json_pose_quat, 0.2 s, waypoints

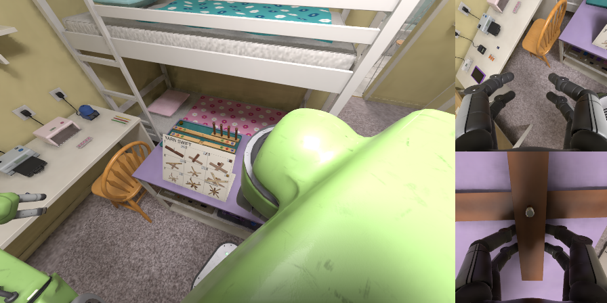R 138 -733 38, -1 -2 -100, -87 -49 2, 37, tips 18 -27 146, 18 26 145, -18 27 145, -18 -27 147. L 600 193 448, 57 0 -82, -54 -75 -38, 56, tips 18 36 146, 18 -36 146, -18 -36 146, -18 36 146. Base. Head -50 52. Camera 80 -61 862, 39 -47 -79, -77 -64 0
{"right": {"position": [0.138, -0.733, 0.038], "rotation": [0.011, 0.864, -0.503, 0.002], "gripper": 0.037, "thumb": [0.018, -0.027, 0.146], "index": [0.018, 0.026, 0.145], "middle": [-0.018, 0.027, 0.145], "ring": [-0.018, -0.027, 0.147]}, "left": {"position": [0.600, 0.193, 0.448], "rotation": [0.107, -0.893, 0.337, -0.280], "gripper": 0.056, "thumb": [0.018, 0.036, 0.146], "index": [0.018, -0.036, 0.146], "middle": [-0.018, -0.036, 0.146], "ring": [-0.018, 0.036, 0.146]}, "base": [0.000, 0.000, 0.000], "head": [-0.876, 0.908]}

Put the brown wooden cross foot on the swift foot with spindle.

{"right": {"position": [0.140, -0.737, 0.034], "rotation": [-0.014, 0.863, -0.504, -0.002], "gripper": 0.022, "thumb": [0.018, 0.000, 0.135], "index": [0.018, -0.011, 0.128], "middle": [-0.018, -0.009, 0.130], "ring": [-0.018, 0.012, 0.130]}, "left": {"position": [0.601, 0.194, 0.448], "rotation": [0.104, -0.893, 0.336, -0.281]}, "base": [-0.001, 0.000, 0.000]}
